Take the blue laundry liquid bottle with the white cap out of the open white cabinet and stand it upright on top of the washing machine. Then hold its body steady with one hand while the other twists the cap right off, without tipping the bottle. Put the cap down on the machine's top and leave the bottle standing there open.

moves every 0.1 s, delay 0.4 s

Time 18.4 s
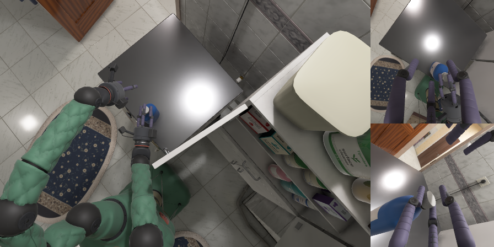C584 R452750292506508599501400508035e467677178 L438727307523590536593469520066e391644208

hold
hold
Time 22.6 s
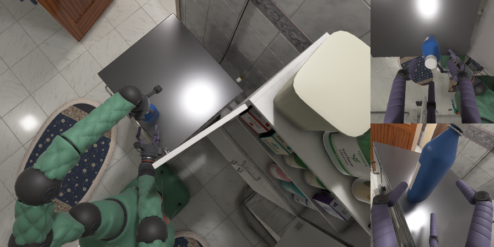C584 R455782273507521598551415514102e469691179 L452743290500600500591500459066e404648225

L499512500
L498516500
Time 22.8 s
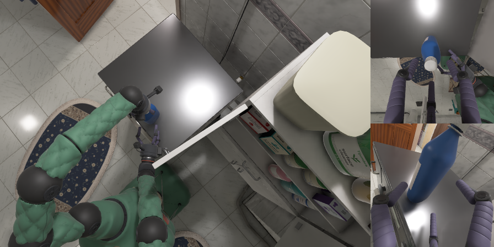C584 R455782273507521598551415514102e469691179 L452744290500600500591500459066e404648225

L499515500
L499509499
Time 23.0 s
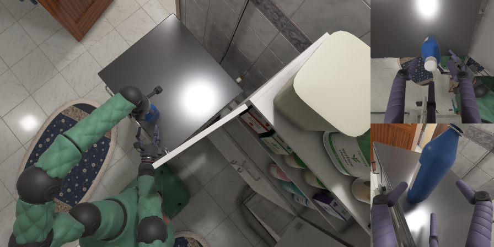C584 R455782273507521598551415514102e469691179 L452744290500600500591500459066e404648225

hold
hold
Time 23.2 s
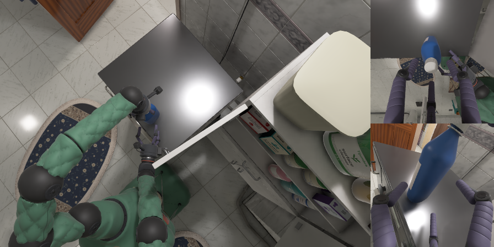C584 R455782273507521598551415514102e469691179 L452748290500600500591500459066e404649226

L500498498500500500460
L500498499500500500460
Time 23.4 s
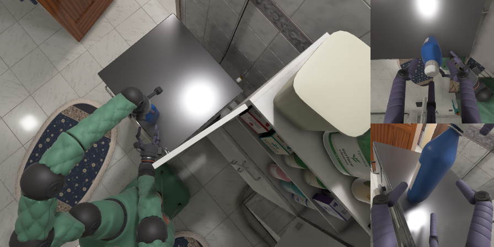C584 R455782273507521598551415514102e469691179 L452750290500600500591500459066e405650226

L500498499500500500460
hold
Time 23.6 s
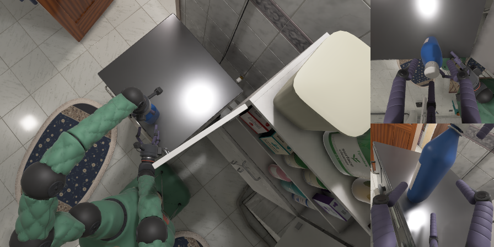C584 R455782273507521598551415514102e469691179 L452750290500600500591500459066e405650227

hold
L500498498500500500460
L500498498500500500460
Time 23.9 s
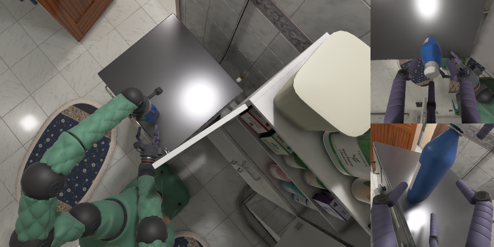C584 R455782273507521598551415514102e469691179 L452750290500600500591500459066e405650227

hold
hold
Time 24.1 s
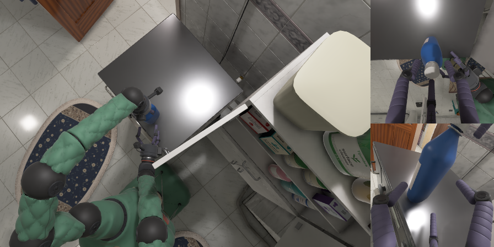C584 R455782273507521598551415514102e469691179 L452750290500600500591500459040e405650227

hold
L499498498500497500500
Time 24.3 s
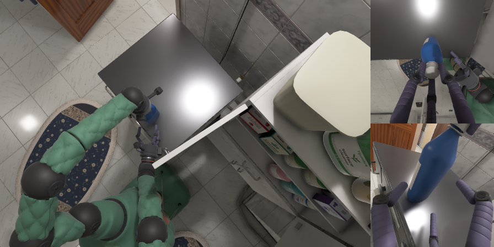C584 R455782273507521598551415514102e469691179 L452750290500600500591500459031e405650227

L500498498500482500500
R500498500 L500498499500464500500e501506498
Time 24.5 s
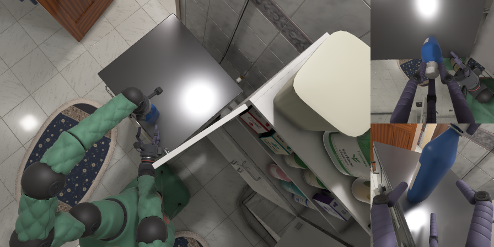C584 R455782273507521598551415514102e469691179 L452750290500600500591500459030e405650227

R500499506 L500498499500451500500
R501500514 L500498499500449500500
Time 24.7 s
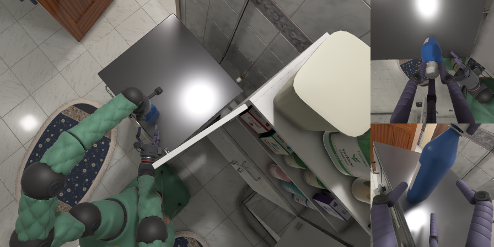C584 R455782273507521598551415514102e469691179 L452750290500600500592500460030e405650227

R501501523 L500498498500464500500
R502501529 L500498498500481500500
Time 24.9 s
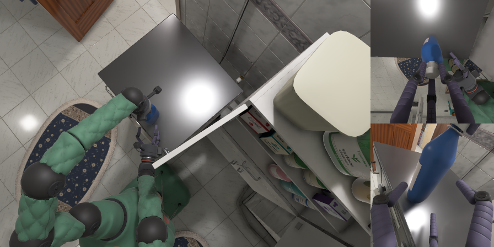C584 R455782273507521598551415514102e469691179 L452750290500600500595500470030e405650227

R502501531
R502501530
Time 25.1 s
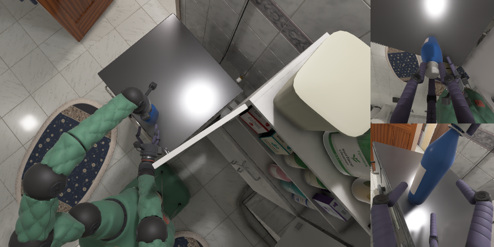C584 R455782275507521598551415514102e469692180 L452750290500600500600500507030e405652226

R501501526
R501501520
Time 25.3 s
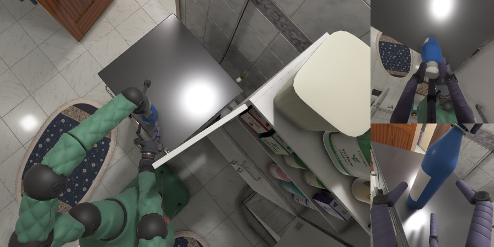C584 R455783279507521598551415514102e469693181 L452750290500600500598500521030e405652226

R501500511
R500499504
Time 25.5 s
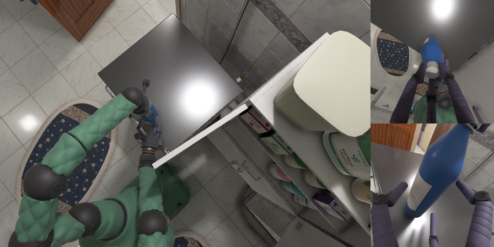C584 R455783285507521598551415514102e468695183 L452750290500600500597500524030e405652226

hold
R500498499500500500460
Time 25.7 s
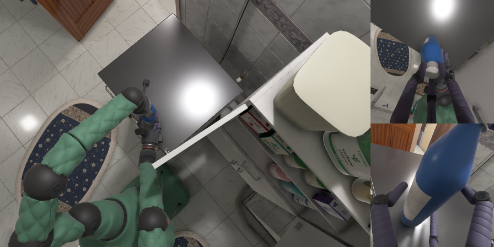C584 R455784290507521598551415514102e468698186 L452750290500600500597500524030e405652226

R500498499500500500460
R500498498500500500460
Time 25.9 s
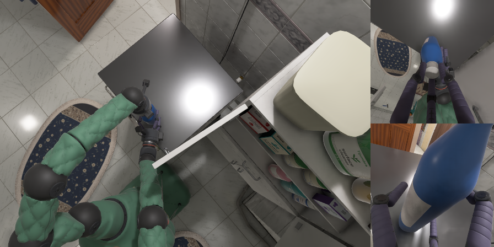C584 R456784292507521598551415514102e468698186 L452750290500600500597500524030e405652226

hold
hold
R500498499500500500460
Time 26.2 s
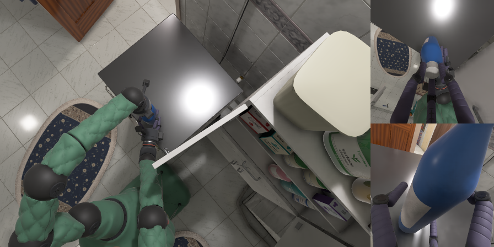C584 R456784292507521598551415514102e468699186 L452750290500600500597500524030e405652226

R501498499500500500490
R501498499500500500490
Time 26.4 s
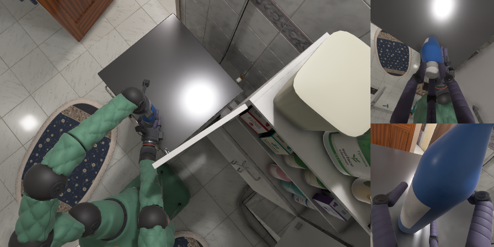C584 R456784292507521598551415514099e468699186 L452750290500600500597500524030e405652226

R501498499500500500490
hold
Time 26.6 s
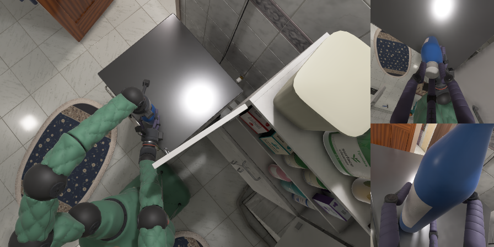C584 R455784292507521598551415515086e468698186 L452750290500600500597500524030e405652226

hold
hold
hold
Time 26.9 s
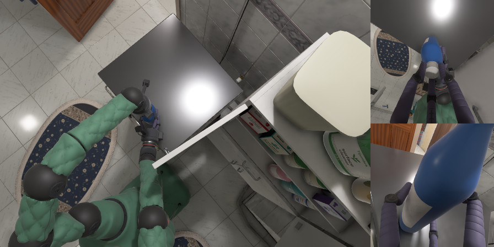C584 R455784292506521598551415515086e468698186 L452750290501600500597500524030e405652226

L499498498500488501500
L499498498500474501500
R501498499 L499498498500456500500
L499498498500443500500
L499498498500435500500e502507499
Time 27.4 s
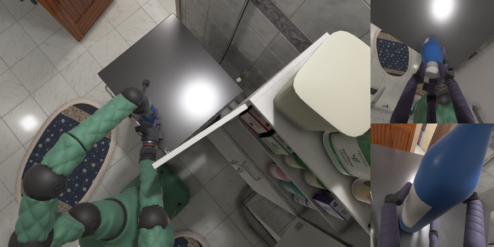C584 R455784292506521598551415515086e468698186 L452750290500600500597500524030e405652226

L499498499500433501500
L499498499500433501500
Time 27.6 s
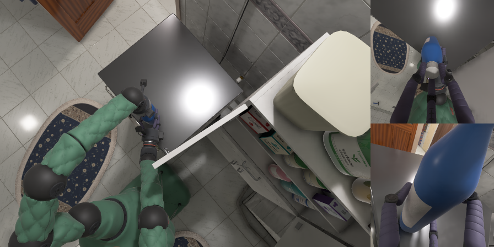C584 R455784292505521598551415515086e469698186 L452750290500600500589500546030e405652225

L500498498500433501500
L499498498500433500500
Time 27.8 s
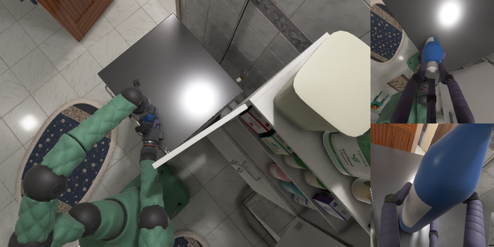C584 R455784292506521598551415515086e469698186 L452750290501600500573499568030e405652225

L499498498500433500500e502508499
L499498498500433500500
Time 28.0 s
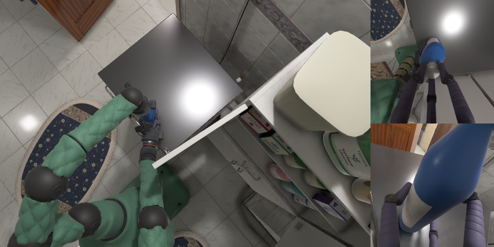C584 R455784292506521598551415515086e468698186 L452750290501600500532500595030e405654225

L500498498500433500500
L500498498500434501500
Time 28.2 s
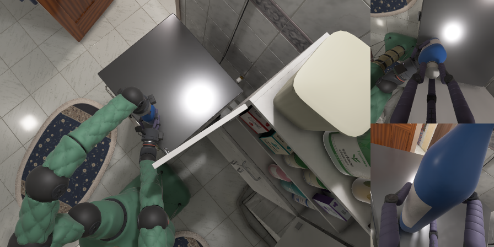C584 R455784292506521598551415515086e468698186 L452750290500600500492500600030e405654224

L500498498500434500500
L500498499500433500500e502507499
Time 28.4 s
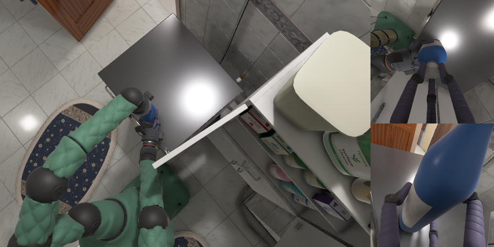C584 R455784292506521598551415515086e468698186 L452750290501600500463500593030e405655224

L499498499500433500500
L499498499500433500500
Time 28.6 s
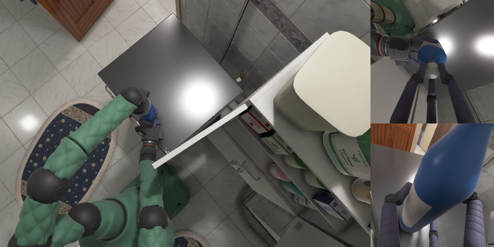C584 R455784292506521598551415515086e468698186 L452750290500600500424500565030e405656223

L499497498500433500500
L499497498500433500500
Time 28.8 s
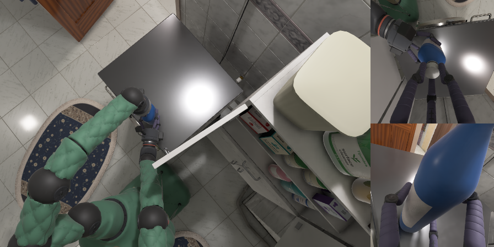C584 R456784292506521598551415515086e468698186 L452750290500600500408500540030e405656223

L500497498500433500500
L500497499500433500500
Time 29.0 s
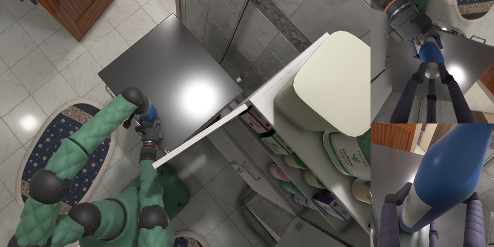C584 R456784292506521598551415515086e468698186 L452750290500600500400500501030e405657222

L500497499500434500500
L499497499500434500500
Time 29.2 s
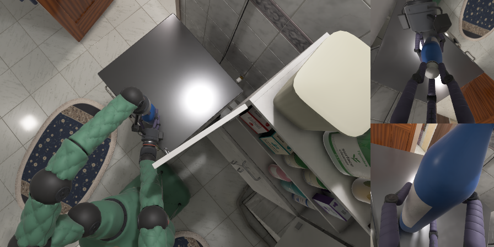C584 R455784292506521598551415515086e468698186 L452750290501600500407501462030e405658222

L499497498500433500500
L499497498500433500500e501498504
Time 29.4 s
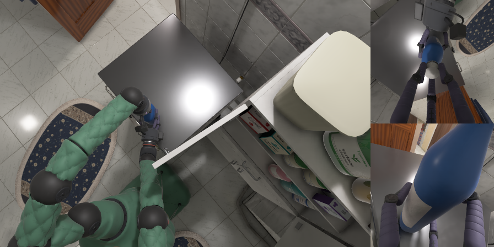C584 R456784292506521598551415515086e468698186 L452750290501600500437500423030e405659222

L499497498500435501500
L500497498500443501500
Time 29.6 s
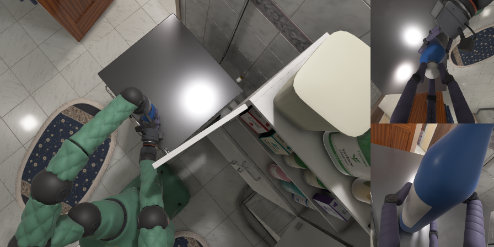C584 R456784292506521598551415515086e468698186 L452750290501600500471500404030e405659221

L500497498500455501500
L500492498500472500500
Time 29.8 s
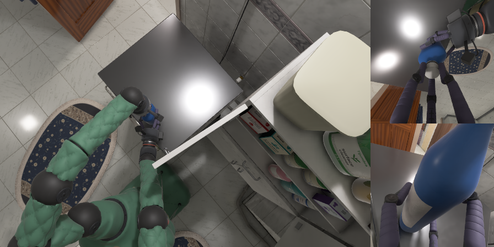C584 R456784292507521598551415515086e468698186 L452750290501600500510500401030e405659221

L499485498500486500500
L499480498
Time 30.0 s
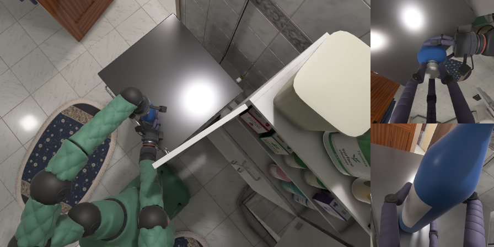C584 R456784292507521598551415515086e468698186 L452749290500600500545500411030e405658222

L500481498
L500487498
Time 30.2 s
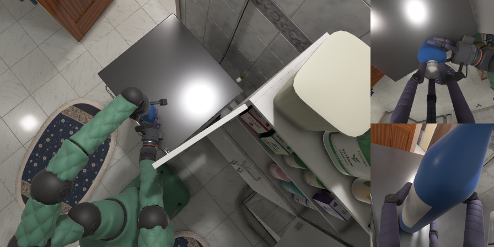C584 R456784292507521598551415515086e468698186 L452749290500600500560500420030e405659222

hold
L500496499
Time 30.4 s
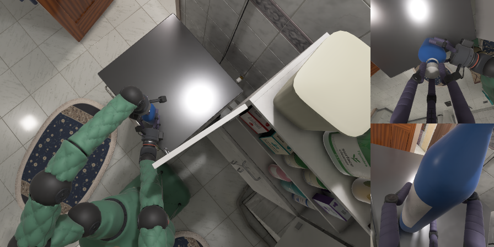C584 R456784292507521598551415515086e468698186 L452746290500600500566500425030e405657221

hold
hold
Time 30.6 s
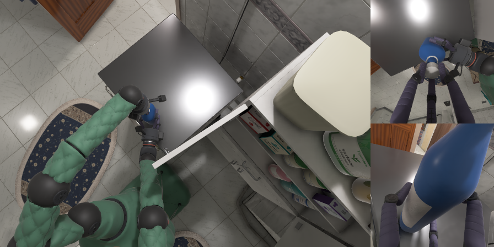C584 R456784292507521598551415515086e468698186 L452744290500600500566500425030e405657220

hold
L501499507
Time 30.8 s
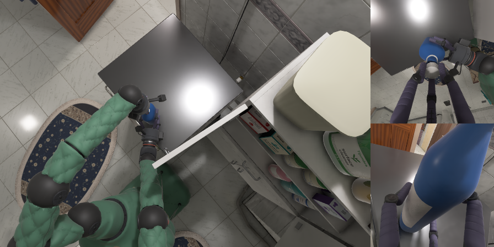C584 R456784292507521598551415515086e468698186 L452743290500600500566500425030e405657220

L502500518
L503501533
L504503544
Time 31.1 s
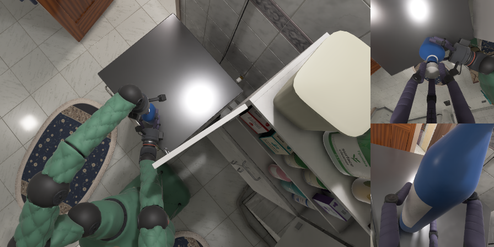C584 R456784292507521598551415515086e468698186 L452743290500600500566500425030e405657220

L504506552
L504512555
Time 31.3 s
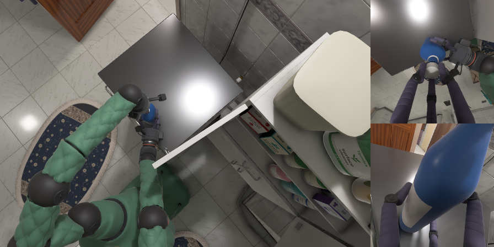C584 R456784292507521598551415515086e468698186 L452743293500600500566500425030e406657223

L504524551
L504537543
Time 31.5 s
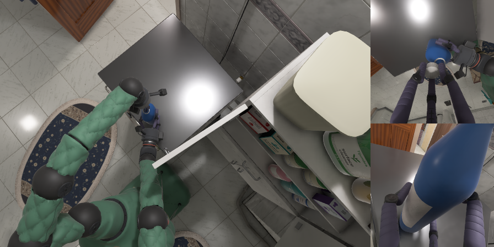C584 R456784292507521598551415515086e468698186 L453744300500600499566500425030e409659228

L503550528
L501557514
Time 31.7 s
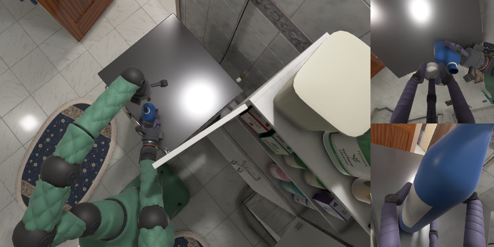C584 R456784292507521598551415515086e468698186 L454745310500600499566500425030e412662236

L500561505
L500562500
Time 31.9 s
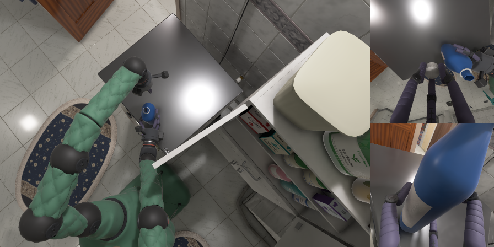C584 R456784292506521598551415515086e468698186 L454749316500600499566499425030e414665240

L500563498e507537511
L500562498
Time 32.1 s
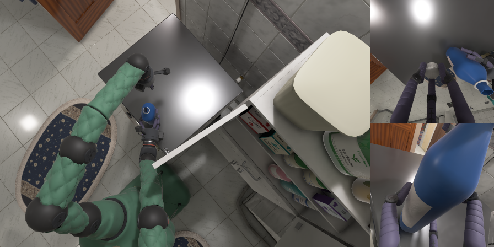C584 R456784292506521598551415515086e468698186 L455761322499600499566500425030e417673247

L499555498
L499547498
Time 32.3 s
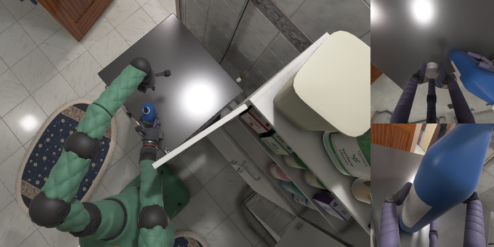C584 R456784292507521598551415515086e468698186 L455772322500600499566500425030e418678250

L499535498
L500526498
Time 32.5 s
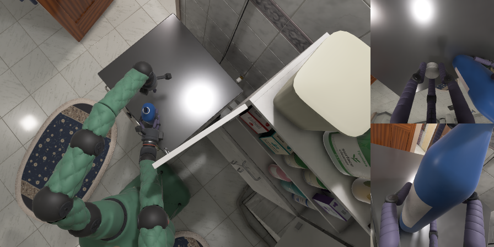C584 R456784292507521598551415515086e468698186 L455780322500600499566500425030e419681250

L500519498
L500515498
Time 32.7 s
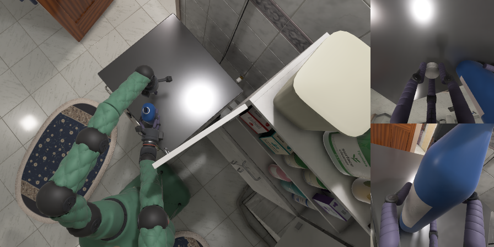C584 R456784292506521598551415515086e468698186 L455792322500600499566500425030e420690253

L500509498
hold
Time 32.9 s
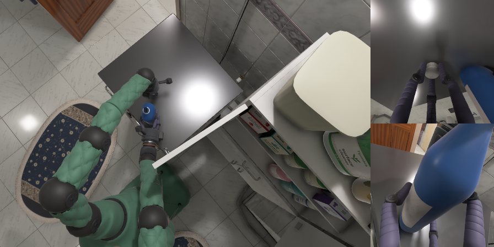C584 R456784292507521598551415515086e468698186 L455797322500600500566500425030e421693254

hold
hold
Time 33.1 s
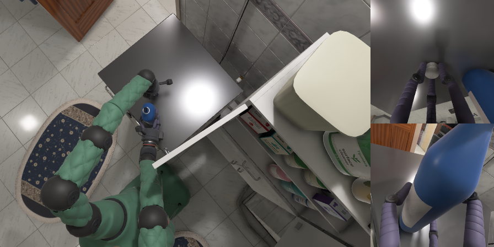C584 R456784292507521598551415515086e468698186 L455800322500600500566500425030e421694254

L500498499
hold
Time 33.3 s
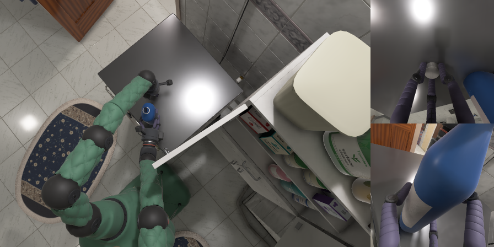C584 R456784292507521598551415515086e468698186 L455801322500600500566500425030e421695254

hold
hold
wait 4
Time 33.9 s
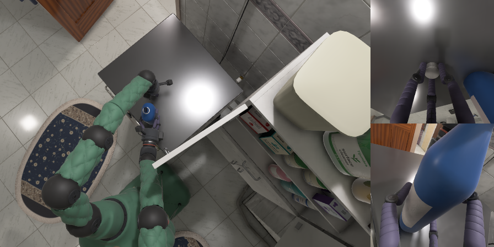C584 R456784292507521598551415515086e468698186 L455801323500600500566500425030e421695255

R500498499501500500516 L500498498500500500529
hold
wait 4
